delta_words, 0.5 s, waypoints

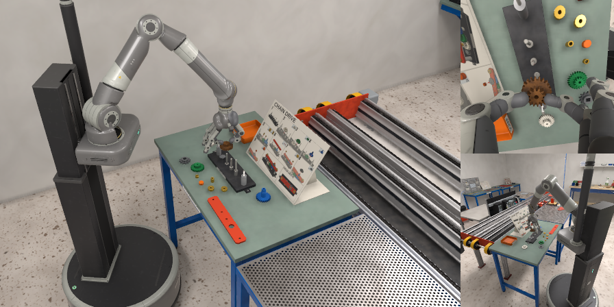R -20 1220 1700, 1 100 0, -97 1 -22, 26, tips 0 -27 158, 30 99 175, 0 22 160, -30 96 176. Base. Camera 1352, 0 60 80, 100 0 0

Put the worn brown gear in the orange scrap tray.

R right 7 up 3 away 97 ccw 5 close 15t500506497i500495501m500489495r500498501 B500500500
